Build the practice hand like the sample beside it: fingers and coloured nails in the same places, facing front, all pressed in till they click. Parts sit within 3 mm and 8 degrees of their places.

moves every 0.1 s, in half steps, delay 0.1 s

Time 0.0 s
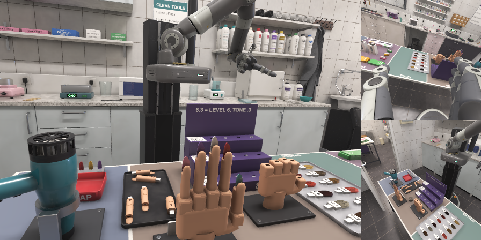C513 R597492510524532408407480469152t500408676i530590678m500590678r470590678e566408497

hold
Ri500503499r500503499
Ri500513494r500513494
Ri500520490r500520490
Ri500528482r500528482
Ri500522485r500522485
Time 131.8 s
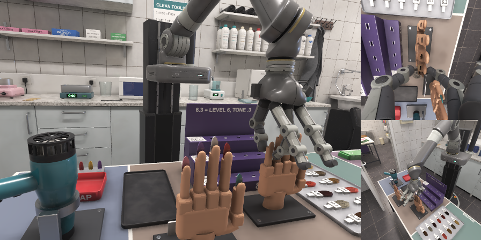C513 R554543361501600496525495403027t500473675i530625657m500524678r470625657e536411439

Rt500504500m500495500
Rt500504500m500495500
Rm500495500
Rt500504500m500495500
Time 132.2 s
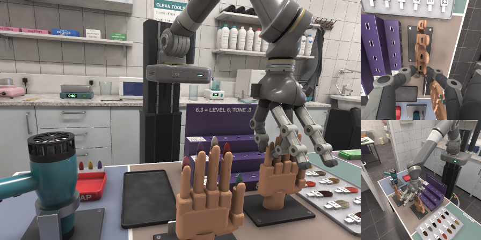C513 R554543361501600496525495403017t500478675i530625657m500518678r470625657e536411439

Rt500504500m500495500
Rt500499501m500499500
Rt500511496i500497503m500481491r500497503
Rt500523489i500493506m500463479r500494505
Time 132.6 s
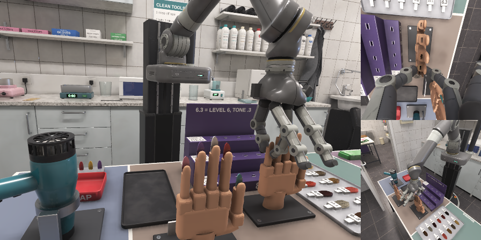C513 R554543361501600495525495403013t500479676i530625657m500516679r470625657e536411439

Rt500533481i500493506m500452467r500493506
Rt500532482i500492506m500454469r500492506
R500502500t500532483i500492506m500453469r500492506
R500506500i500492506m500453468r500492506
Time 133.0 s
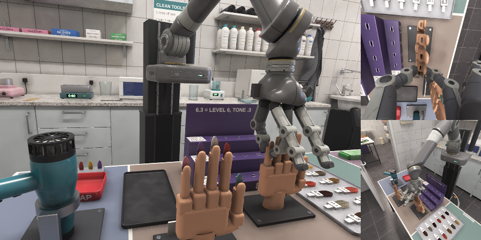C513 R554543361501600495525495403008t500482674i530616664m500513677r470617663e536411439

R500510500i500492505r500492505
R499516502i500492505r500492505e511510499
R499522502i500492505r500492505e511514497
R499528502i500492505r500492505e507516491
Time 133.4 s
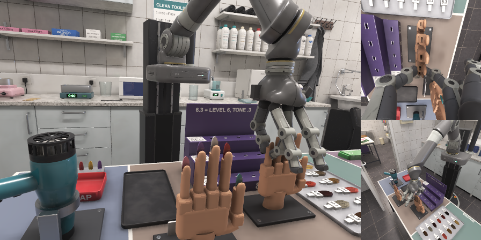C513 R554544361502600495525495403008t500482674i530607670m500514677r470607670e537412439

R500528500i500493504r500492505e505516491
R500530500i500496502r500492504e505516491
Re505516491
Ri500498501
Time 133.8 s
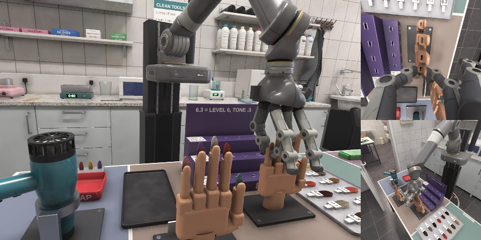C513 R554544361502600495525494403008t500482674i530599675m500513676r470598675e537412439

Rm500453469r500497501
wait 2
R500526500
R500520500
R500512500
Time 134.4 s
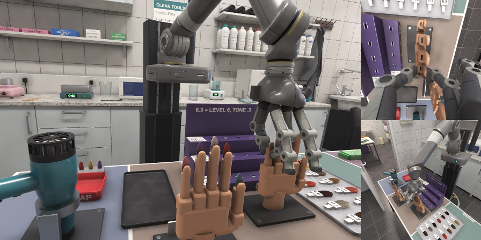C513 R554544361502600495525495403008t500482674i530598675m500513677r470594676e537412439

R500504500
R500498500
R500494500
hold
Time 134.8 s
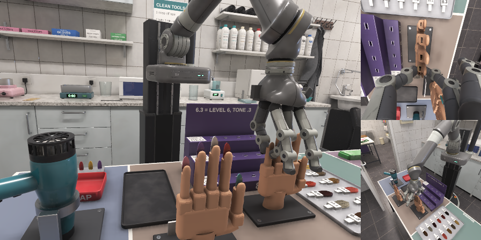C513 R554543361501600495525495403008t500482674i530598675m500513677r470594676e537412439

hold
hold
R499494502
R499492502
R499490502
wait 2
Rt500518492m500471485
Rt500502499m500497499
Rt500499500m500501500
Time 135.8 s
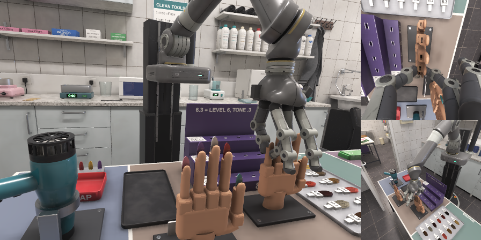C513 R554543361501600495525495403009t500481675i530598675m500514677r470594676e537411439

Rt500498500m500502500
Rt500497499m500502499
Rt500494500i500506497m500507500r500507497
Ri500515491m500507500r500519490
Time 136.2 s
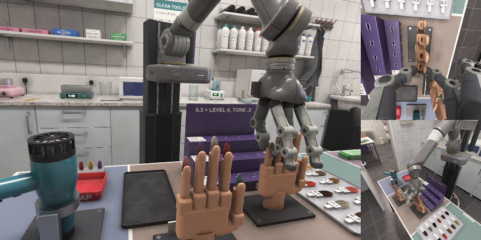C513 R554542361501600495525495403015t500478674i530598675m500517678r470594676e537411440

Rt500497501i500516490r500520489
R500498500i500514490r500518489
R500490500i500513490r500513490
R498470499500502500500i500511491r500510492
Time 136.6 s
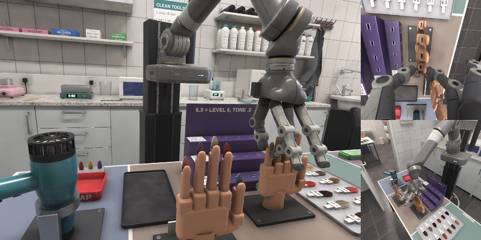C513 R554542361501600495525495403025t500474675i530615665m500523678r470616665e536410440

R494440500498506499500r500507494
R479428502495520496500
R455442506488544492500i500502498
R435464509482560489500r500501499
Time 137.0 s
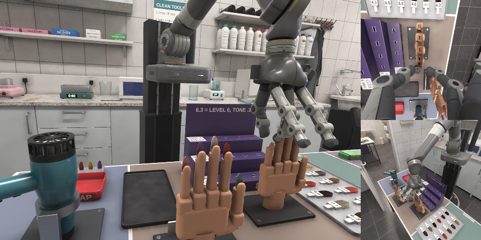C513 R551529362503600492513491401025t500475675i530624658m500523678r470623658e533401447

R421480513480562488500r500502498
R408488516482560489500
R401494518484560489500
R397500519486558490500
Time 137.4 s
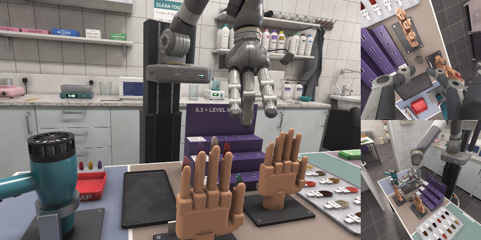C513 R532525364504597476465479409025t500475675i530624657m500523678r470623659e527391455

R396504523490556491500r500503497
R393506524492556492500
R390510523494554490500
R392512523499552489500
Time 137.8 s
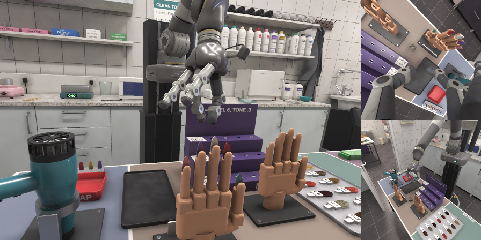C513 R509526369499595468428477434025t500475675i530624657m500523678r470622659e519387457

R390512523503552490500
R391514525505552491500
R392518528505552491500
R390518527507550490500
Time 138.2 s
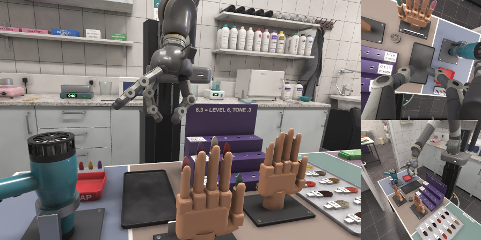C513 R487528374495595470408483464025t500475675i530624657m500523678r470622659e514387454

R390520527510550488500
R391522525512552487500e485532450
R395522526515552485500e483538443
R397524527516552486500
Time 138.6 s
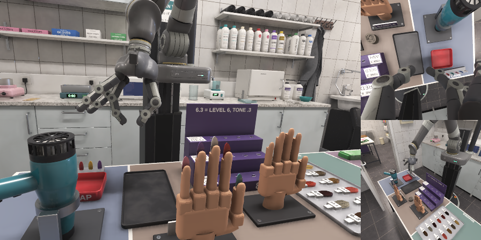C513 R463533380494598479400494502025t500475675i530624657m500523678r470622659e509391445

R397526527515552485500
R400530530515552485500
R402532531517554484500
R409536528517556484500
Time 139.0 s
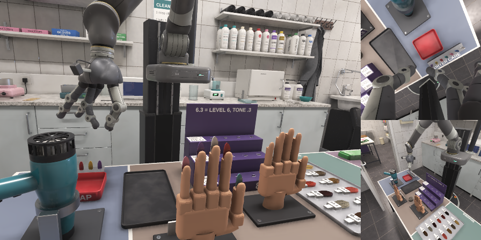C513 R438540388501600494411504546025t500475675i530624657m500523678r470622659e497405428

R414542526517558484500
R422550526517560484500
R433558525516562486500
R448564521513558489500
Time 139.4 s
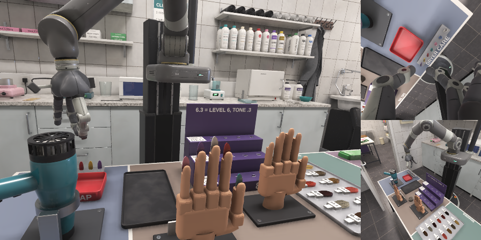C513 R419550394514599504442505581025t500475675i530624657m500523678r470622659e481423417

R468568516508550492500
R483560510505536497500
R493538504502520501500
R500516500500508500500
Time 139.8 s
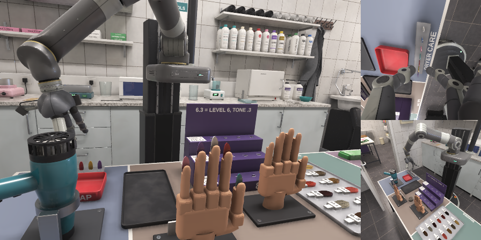C513 R413564397521598505473501596025t500475675i530624657m500523678r470622659e474435413

hold
hold
hold
hold
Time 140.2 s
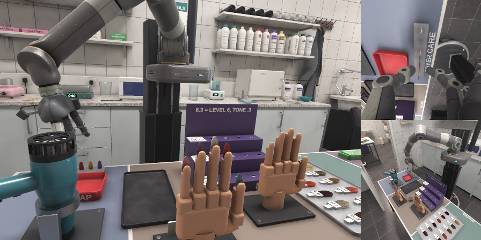C513 R413565397521598505475501597025t500475675i530624657m500523678r470622659e474436413

R500500500
R500504500
hold
hold
hold
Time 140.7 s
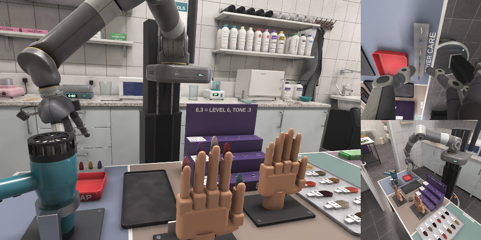C513 R413565397521598505475501597025t500475675i530624657m500523678r470622659e474436413

R499512498499502502500t500504500m500496500r500502498
R497526495
R499534496498502499500m500496500
R497534497498502499500m500496499
R499526498t500512496i500496503m500480492r500501499
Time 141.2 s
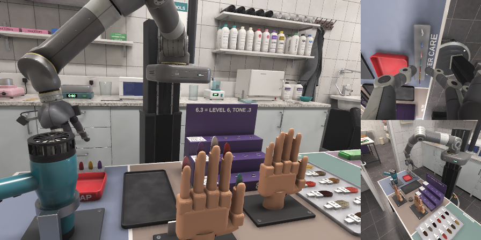C513 R413571396521598504476501597018t500478675i530624657m500519678r470621660e472441412

R502516499t500504499i500500501m500493498r500503497
Rt500514494i500497503m500480491r500500499
Rt500496502i500502499m500511505r500505496
Rt500495503m500512505
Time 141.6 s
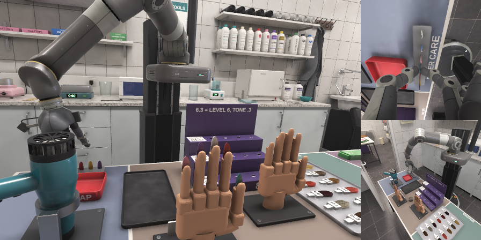C513 R413574396521598503476502597000t500485673i530623659m500507673r470619662e471442411

Rt500493504i500502498m500515506r500505496
Rt500496502m500506502r500505496
Rt500503500m500496500r500503497
Rt500506500m500493499
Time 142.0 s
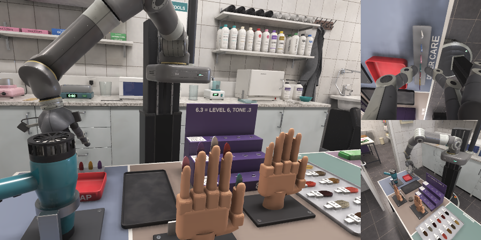C513 R413574396521598503476502597017t500480676i530622659m500520679r470623658e472442411

Rm500493499
Rt500505500m500494500r500502498
Rt500506500m500495500
Rt500506500m500495500
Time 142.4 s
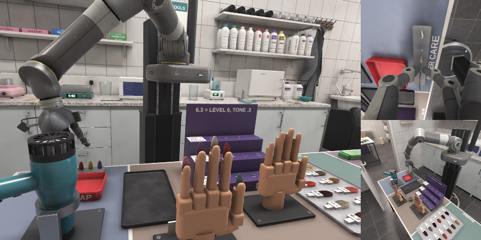C513 R413574396521598503476502597003t500486676i530621660m500512678r470622660e472442411

Rt500503499m500495498
R500496500t500509495i500501499m500484492r500499500
R500488500t500515492i500497502m500474486r500496503
R500474500t500518491i500493505m500472485r500493506
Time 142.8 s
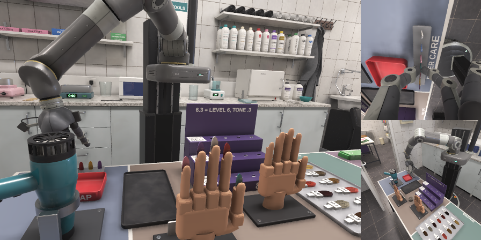C513 R413573396521598503476502597000t500489676i530620661m500509678r470619662e472441412

R500464500i500493505r500494505
R500466500i500496503r500495503
R500474500i500499501r500496503
R500486500r500497502
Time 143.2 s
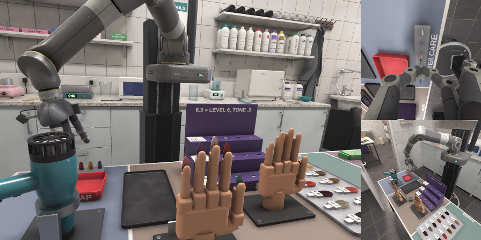C513 R413566396520598503476502597000t500489675i530607671m500509677r470609670e473436413

hold
hold
R504500495498500501500
R513496485493500504500i500499500r500499501
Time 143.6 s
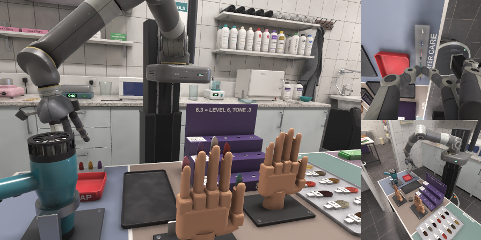C513 R413565396520598503476502597000t500489675i530609670m500509677r470608670e474436413

R534486468483500510500
R556478456471500513500
R577468449468500512500i500495503r500500499e569436522
R589462450466500509500i500493504
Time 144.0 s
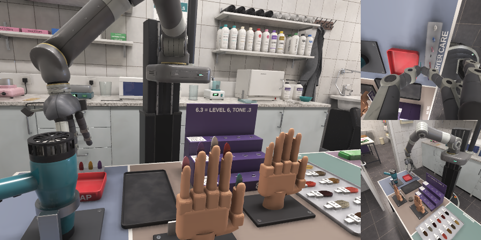C513 R422562387513598487476516596000t500489675i530607670m500509677r470606672e485425416

R597460452467500507500
R599456457470500504500
R603454460473498499500i500497501
R604454463476498495500
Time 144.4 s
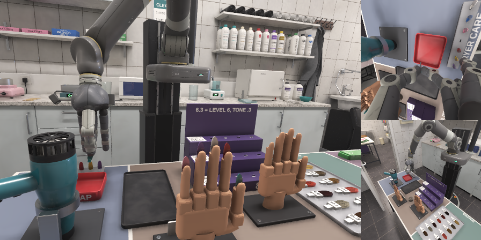C513 R443552376509593464474537589000t500489675i530601674m500509677r470602674e497411424

R607454466479498494500i500497501
R609454468482496491500i500496501
R610452471486496490500
R610452473489496488500
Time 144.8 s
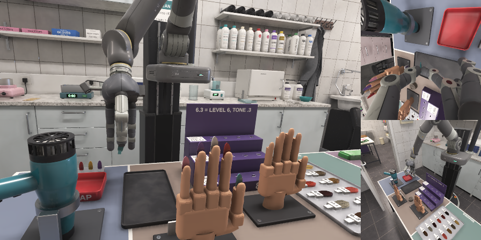C513 R467542369515586451475551582000t500489675i530596676m500509677r470602674e507401434

R611452475491496487500
R610454477496496486500
R612454480499494487500
R613456484503494488500
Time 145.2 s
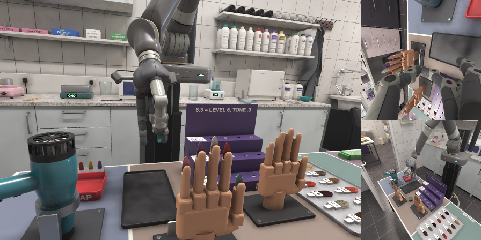C513 R492531363524582447477557579000t500489675i530595676m500509677r470602674e514393444

R610456487505496489500
R607458489507496490500e522482539
R603462490510496493500
R600466493514498494500
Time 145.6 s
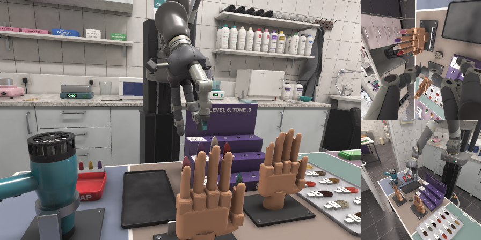C513 R514523361531582451479556580000t500489675i530595676m500509677r470602674e517389451

R597468494516498496500
R596472498518498497500
R598476501519498499500
R601480504523498500500
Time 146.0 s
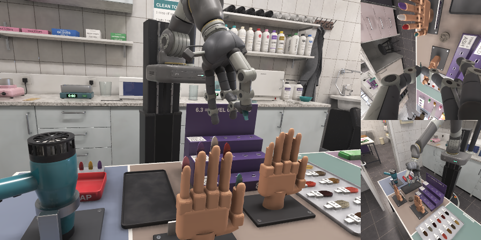C513 R539515360535586463479545587000t500489675i530595676m500509677r470602674e526389458

R606486507526498503500
R609496512529500506500
R609514518532500511500
R603534525533500516500
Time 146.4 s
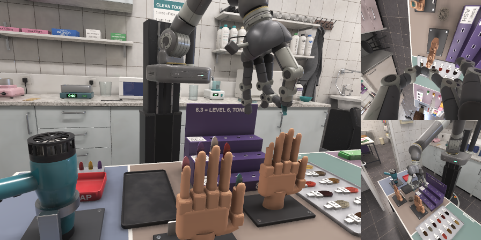C513 R562513363531593482477525594000t500489675i530595676m500509677r470602674e541398458

R582566527529500514500
R557592525524500511500
R529590516515500506500
R510570507
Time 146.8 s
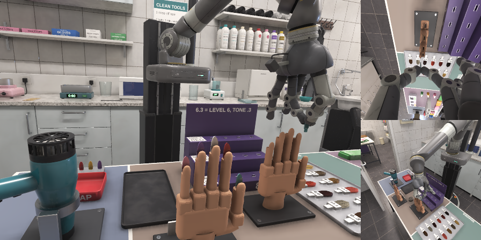C513 R578529368521598503475503597000t500489675i530595676m500509677r470602674e553415452

R503542503500500500500
R498520501
hold
hold
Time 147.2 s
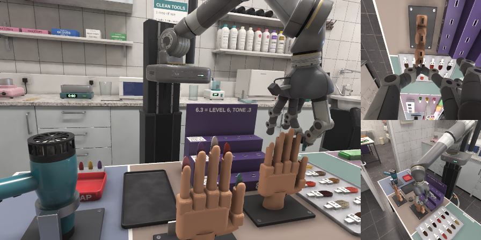C513 R579537369520598504475501597000t500489675i530595676m500509677r470602674e554418450

R500498500
hold
hold
R502504499499500504500
R504506499497500512500
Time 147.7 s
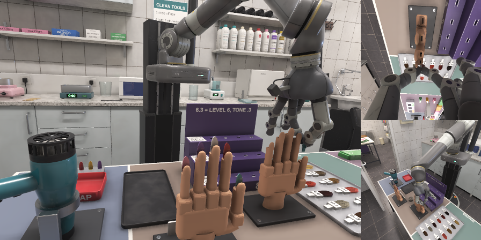C513 R579537369520598503476502597000t500489675i530595676m500509677r470602674e555418450

R508512502494500521500
R509516505493500531500
R512516503491500533500
R510516501492500527500
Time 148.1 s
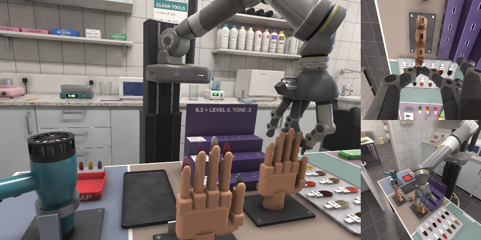C513 R580540369502600499475501597000t500489675i530595676m500509677r470602674e564426457

R504516501495500517500
R500514500497500510500
R502508501
R503504503
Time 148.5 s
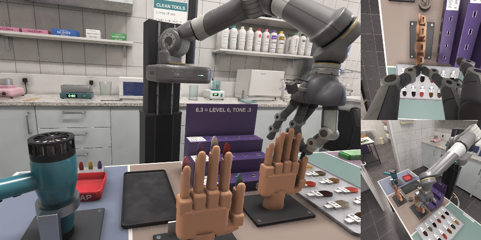C513 R581543369490599496475501597000t500489675i530595676m500509677r470602674e568431459

R506502502
R506502502501500498500
R504500501502500494500
R500500500503500488500
